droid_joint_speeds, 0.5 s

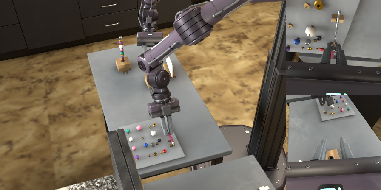R joints 28 30 -49 70 -56 11 2, 464 -19 138, 2 84 -54, 100 3 8, 30. L joints 66 22 -126 64 -69 -15 70, 406 309 43, -14 48 -87, -96 -29 0, 10. Torso joints 931. Base. Camera 450 1227 1067, 3 -74 -67, -100 0 -5

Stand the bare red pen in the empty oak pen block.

[0.31, -0.14, -0.32, -0.88, -0.31, 0.57, -0.47, 0.73, 0.19, 0.41, 0.23, 0.70, 0.19, -0.15, 0.23, 1.00, 0.000, 0.000, 0.000, 0.000]
